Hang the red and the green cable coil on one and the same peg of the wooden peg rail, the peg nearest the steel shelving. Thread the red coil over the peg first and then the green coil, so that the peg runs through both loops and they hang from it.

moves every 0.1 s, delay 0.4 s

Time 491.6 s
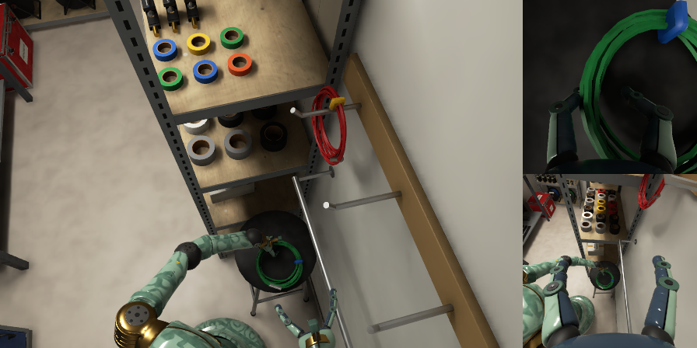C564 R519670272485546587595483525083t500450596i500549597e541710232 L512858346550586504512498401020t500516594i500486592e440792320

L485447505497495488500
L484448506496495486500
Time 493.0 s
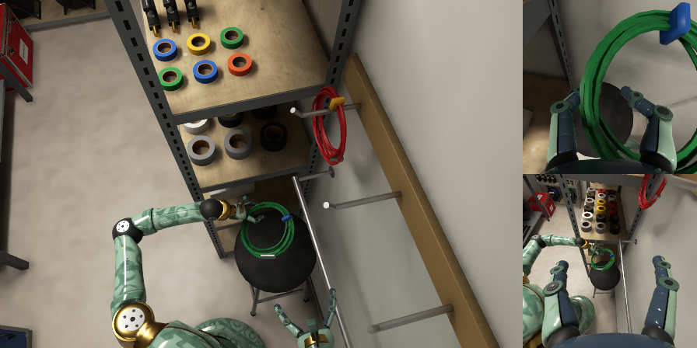C564 R518670272485546587595483525083t500450596i500549597e541710232 L497784356587548515528478407020t500516594i500486592e400767331

L495446505498495489500
L494447505498495489500
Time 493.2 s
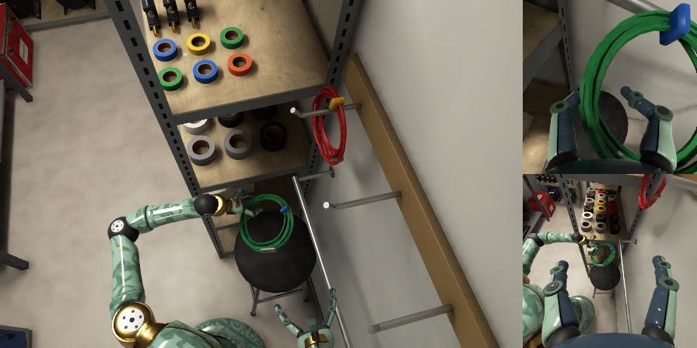C564 R518670272485546587595483525083t500450596i500549597e541710232 L496772357589541518530475408020t500516594i500486592e398764331

L494447504498495489500e502484501
L494446504497495489500
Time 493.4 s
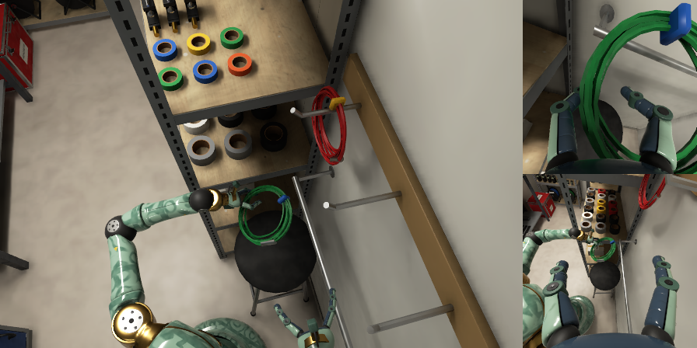C564 R518670272485546587595483525083t500450596i500549597e541710232 L495761359592534521532471410020t500516594i500486592e397761330

L494446504497495488500
L494446504498495488500
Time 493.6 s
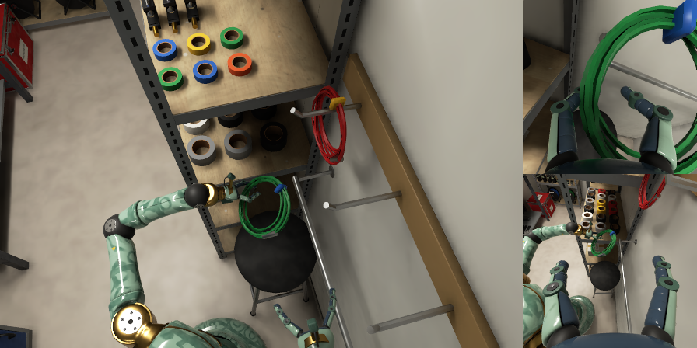C564 R518670272485546587595483525083t500450596i500549597e541710232 L494749360593527524532468411019t500516594i500486592e396758331

L494446505498495488500t500464469i500537474
L494446504498495488500
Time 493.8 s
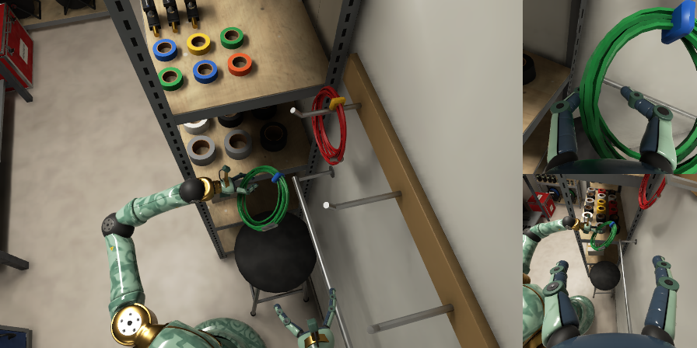C564 R518670272485546587595483525083t500450596i500549597e541710232 L492737361594520527533464413019t500516594i500486592e397755331

L494446504498496488500
L494446504498496488500
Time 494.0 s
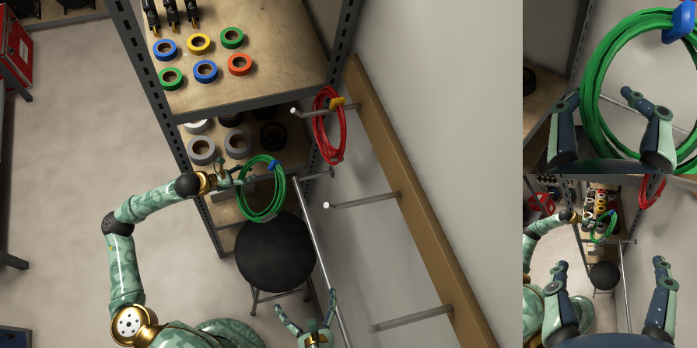C564 R518670272485546587595483525083t500450596i500549597e541710232 L491726363594512531533459415019t500516594i500486592e398752331

L494446504498495488500
L494447504497495488500e515476497
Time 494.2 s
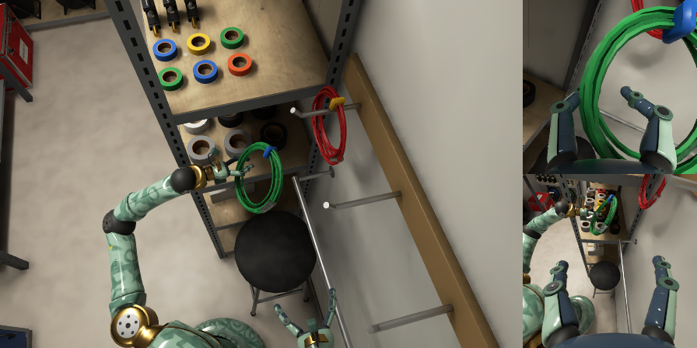C564 R518670272485546587595483525083t500450596i500549597e541710232 L490714364594504534532455417019t500516594i500486592e400748331

L494447503497496488500
L494449503498496489500
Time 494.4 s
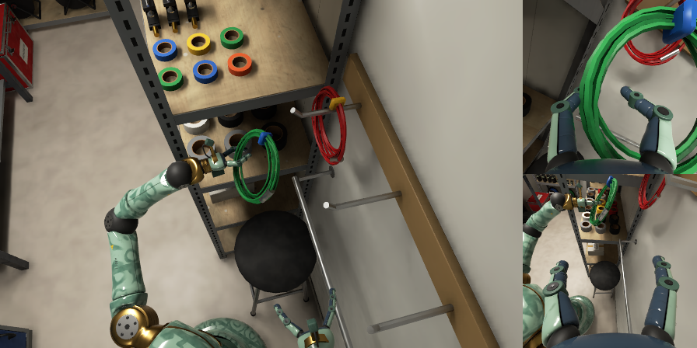C564 R518670272485546587595483525083t500450596i500549597e541710232 L489702365593496537530452418019t500516594i500486593e402745332

L495457503498496491500
L496467502498497493500
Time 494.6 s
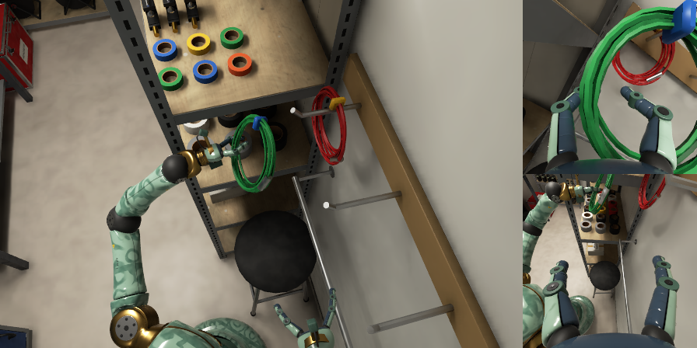C564 R518670272485546587595483525083t500450596i500549597e541710232 L488691366591489540529448420019t500516594i500486593e406740331

L497482500499499495500
hold
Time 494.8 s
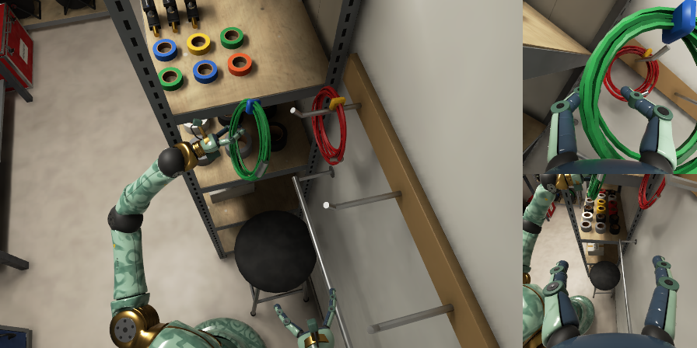C564 R518670272485546587595483525083t500450596i500549597e541710232 L486679367588482543527444422019t500516594i500486593e409735330

L499499499
hold
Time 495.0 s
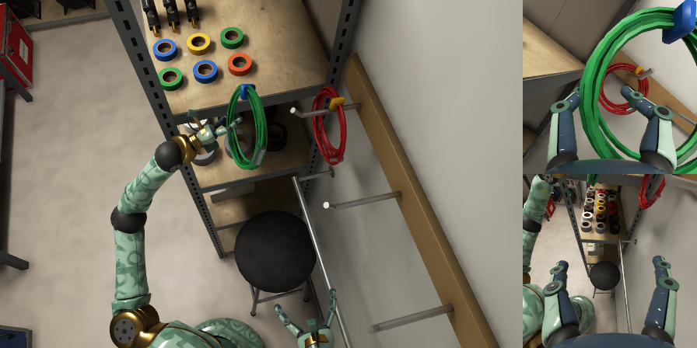C564 R518670272485546587595483525083t500450596i500549597e541710232 L486671368586477546525442423019t500516594i500486593e412730329

L502499499
L512501501499499498500
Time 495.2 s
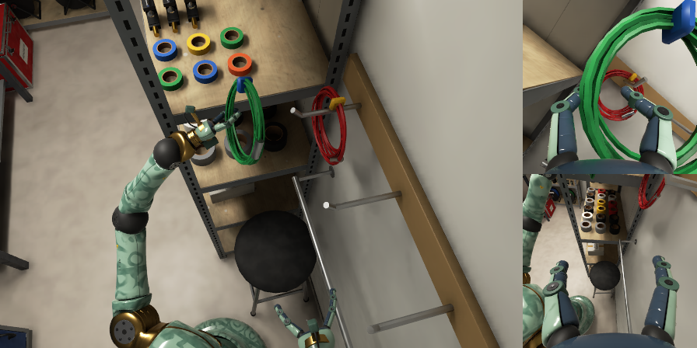C564 R518670272485546587595483525083t500450596i500549597e541710232 L485668369585475546524441423019t500516594i500486593e414728328

L524503503497499496500
L533505504497499495500
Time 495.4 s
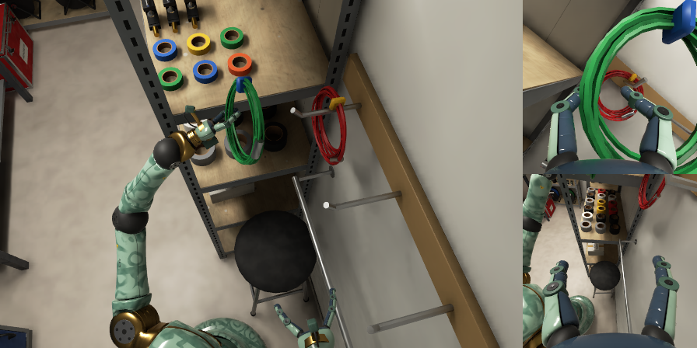C564 R518670272485546587595483525083t500450596i500549597e541710232 L485668369585475546524441423019t500516594i500486593e414728328

L538506505497499494500
L539506506496499494500
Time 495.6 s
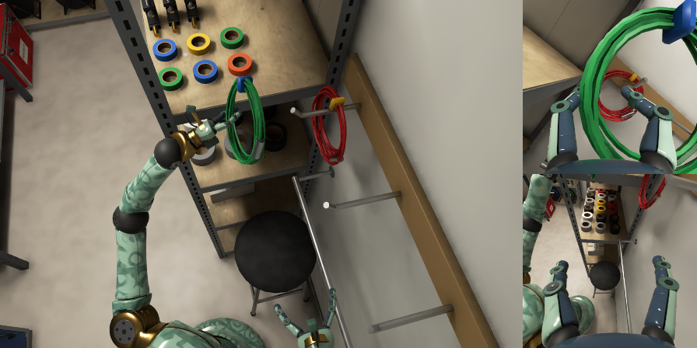C564 R518670272485546587595483525083t500450596i500549597e541710232 L486668369585474546524440423019t500516594i500486593e415728328

L539506506496499494500
L538508506496500494500
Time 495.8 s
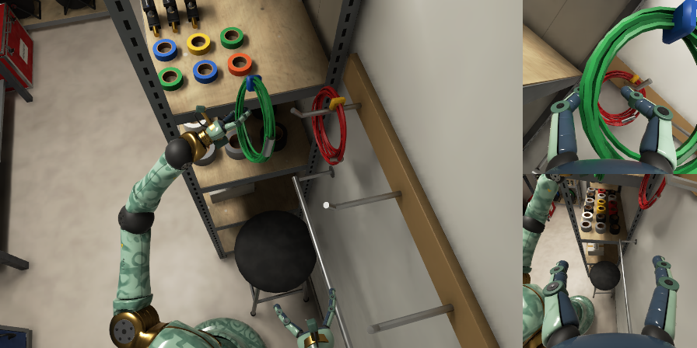C564 R518670272485546587595483525083t500450596i500549597e541710232 L492669370584473547522438425019t500516594i500486593e418728329

L536511506496500495500
L530518505496500496500
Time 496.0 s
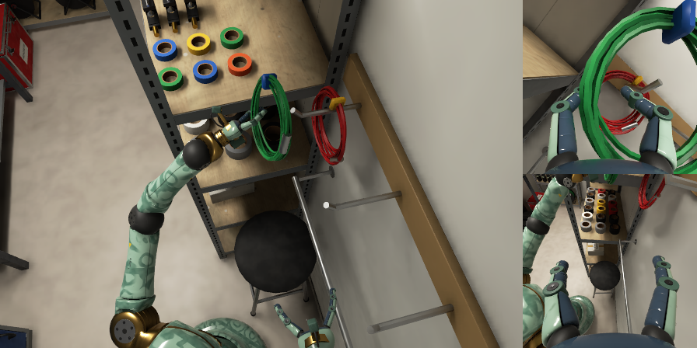C564 R518670272485546587595483525083t500450596i500549597e541710232 L501671372582470549520436426019t500516594i500486593e425728328

L522524503497500496500
L513526502498500497500
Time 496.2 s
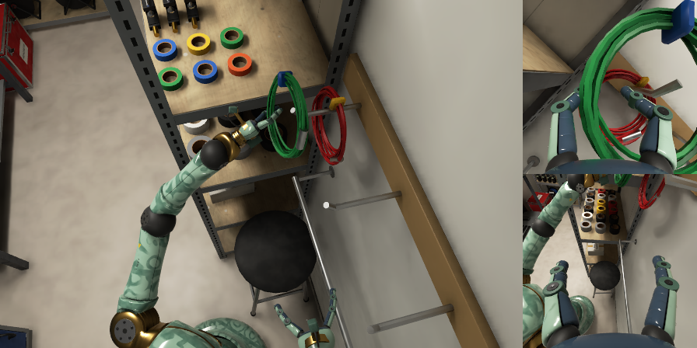C564 R518670272485546587595483525083t500450596i500549597e541710232 L510672374581468550518433428019t500516594i500486593e432727327

L506524500
L501519499499500499500t500464468i500537475
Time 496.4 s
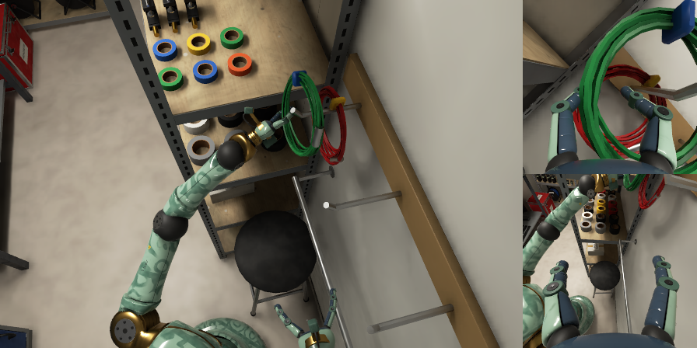C564 R519670272485546587595483525083t500450596i500549597e541710232 L519677375580467551515430430019t500516594i500486593e443728324

L499514498
L498508498
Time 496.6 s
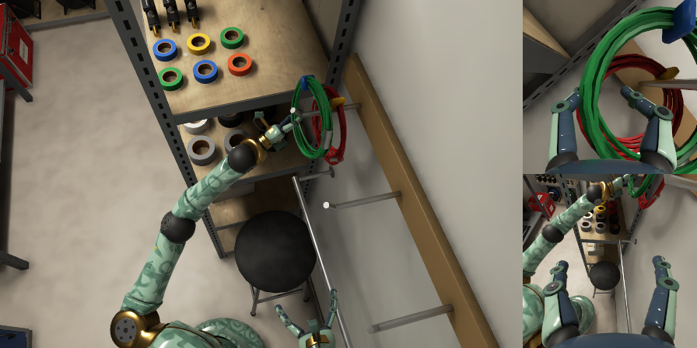C564 R519670272485546587595483525083t500450596i500549597e541710232 L523681376579466551514429431019t500516594i500486593e444730324

hold
hold
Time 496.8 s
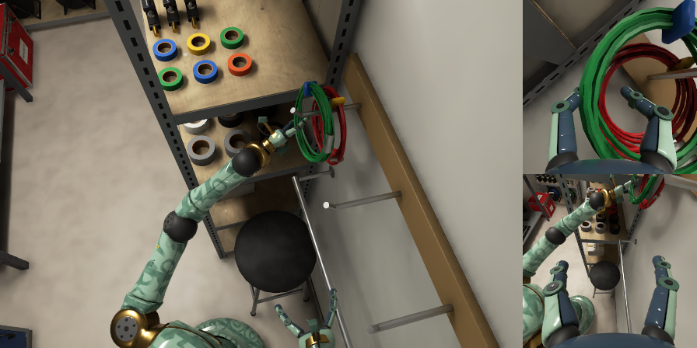C564 R518670272485546587595483525083t500450596i500549597e541710232 L524686377579465551513428431019t500516594i500486593e445734326

L498502499t500469478i500530484
Lt500487495i500512497
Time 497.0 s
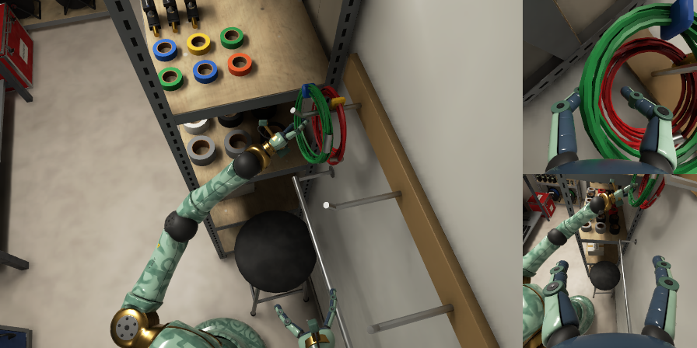C564 R518670272485546587595483525083t500450596i500549597e541710232 L524689377578465551513428432019t500516594i500486593e445738327

Lt500501500i500500501
L498501498t500503500i500498500
Lt500504500i500497500
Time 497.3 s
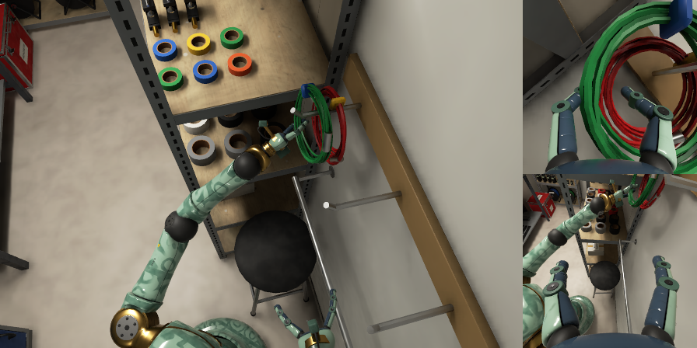C564 R518670271485546587595483525083t500450596i500549597e541710232 L524689377578465551512428432019t500516594i500486593e445739327

Lt500516501i500482502
Lt500519501i500482503
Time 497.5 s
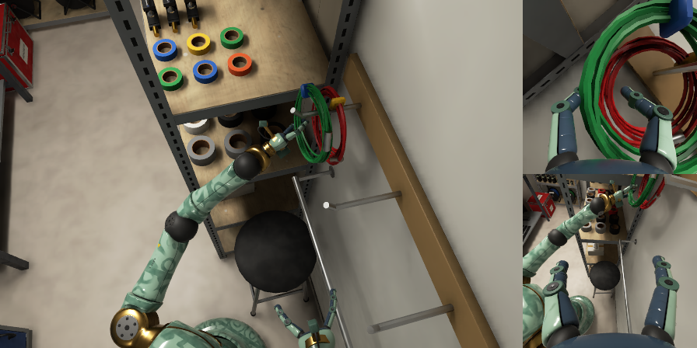C564 R518670272485546587595483525083t500450596i500549597e541710232 L524689377578465551512428432020t500517594i500485593e445739327

Lt500511501
hold
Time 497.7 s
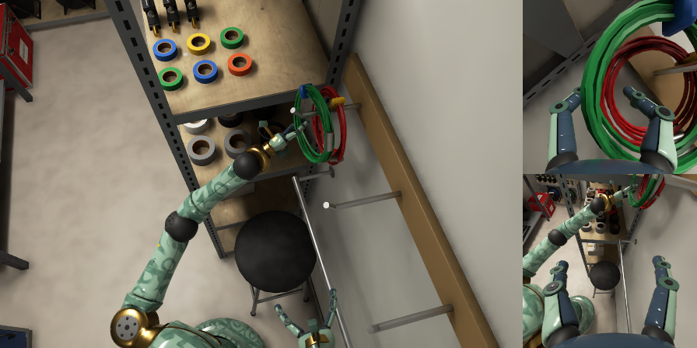C564 R518670272485546587595483525083t500450596i500549597e541710232 L524689377578465551513428432024t500520594i500484594e445739327

hold
L497500498
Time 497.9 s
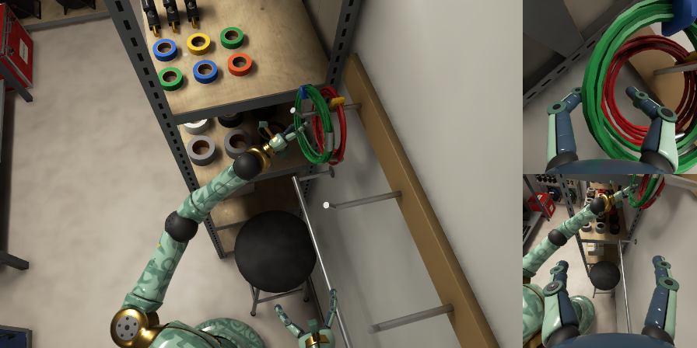C564 R518670272485546587595483525083t500450596i500549597e541710232 L524690377579465551513428432043t500529595i500475596e445739327

L497500497i500499500
hold
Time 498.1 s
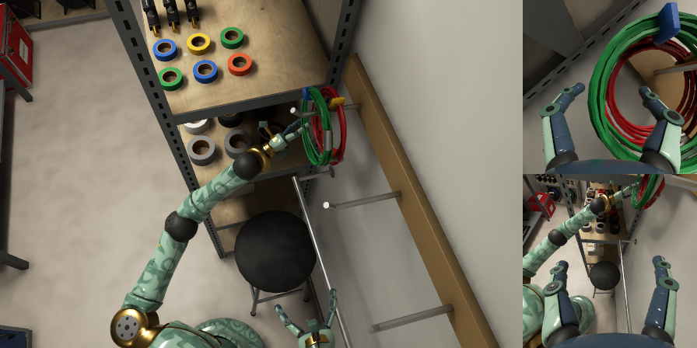C564 R518670272485546587595483525083t500450596i500549597e541710232 L524690377579465551513428432058t500536596i500468597e445739327

hold
hold
